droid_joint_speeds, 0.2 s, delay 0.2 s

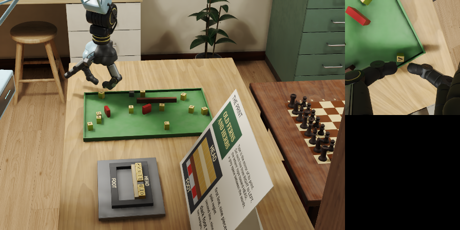R joints -19 36 34 120 -29 33 -81, 416 417 60, -6 3 -100, -90 43 7, 19, tips 0 -22 158, 30 123 159, 0 20 160, -30 122 159. Torso joints 514. Camera 698 -1245 1030, -1 84 -55, 100 3 3

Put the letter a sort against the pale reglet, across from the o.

[-0.07, 0.08, -0.08, 0.00, -0.08, -0.09, 0.06, 0.88, 0.000, 0.000, 0.000, 0.000, 0.000, 0.000, 0.000, 0.000, 0.000, 0.000, 0.000, 0.000, 0.000]
